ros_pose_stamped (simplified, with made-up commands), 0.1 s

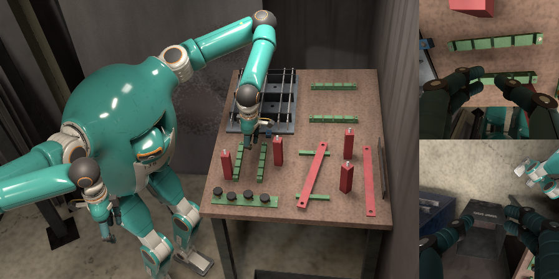R 310 -322 258, 0 0 -100, -68 73 0, 39, tips 0 -29 146, 12 27 147, -12 27 147. L 340 252 108, -9 6 -99, 34 -94 -9, 13, tips 0 15 145, 12 -14 147, -12 -15 147. Base. Camera 1088 -628 1267, -53 49 -69, 77 63 -14
right_pose: {position: {x: 0.3098, y: -0.3219, z: 0.2582}, orientation: {x: -0.365, y: 0.931, z: -0.002, w: 0.000}}
right_gripper: {position: 0.0391}
right_thumb: {thumb_x: 0.0000, thumb_y: -0.0288, thumb_z: 0.1456}
right_index: {index_x: 0.0115, index_y: 0.0274, index_z: 0.1467}
right_middle: {middle_x: -0.0115, middle_y: 0.0274, middle_z: 0.1467}
left_pose: {position: {x: 0.3399, y: 0.2522, z: 0.1078}, orientation: {x: -0.984, y: -0.172, z: 0.039, w: 0.039}}
left_gripper: {position: 0.0127}
left_thumb: {thumb_x: 0.0000, thumb_y: 0.0154, thumb_z: 0.1450}
left_index: {index_x: 0.0115, index_y: -0.0143, index_z: 0.1468}
left_middle: {middle_x: -0.0115, middle_y: -0.0146, middle_z: 0.1466}
base: {forward: 0.0000, left: 0.0000, turn_left: 0.000}

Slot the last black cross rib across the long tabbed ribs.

right_gripper: {position: 0.0395}
right_thumb: {thumb_x: 0.0000, thumb_y: -0.0292, thumb_z: 0.1458}
right_index: {index_x: 0.0115, index_y: 0.0277, index_z: 0.1468}
right_middle: {middle_x: -0.0115, middle_y: 0.0277, middle_z: 0.1468}
left_pose: {position: {x: 0.3421, y: 0.2527, z: 0.1298}, orientation: {x: -0.984, y: -0.172, z: 0.039, w: 0.039}}
left_gripper: {position: 0.0130}
left_thumb: {thumb_x: 0.0000, thumb_y: 0.0159, thumb_z: 0.1449}
left_index: {index_x: 0.0115, index_y: -0.0145, index_z: 0.1468}
left_middle: {middle_x: -0.0115, middle_y: -0.0143, middle_z: 0.1466}
base: {forward: 0.0000, left: 0.0002, turn_left: 0.000}
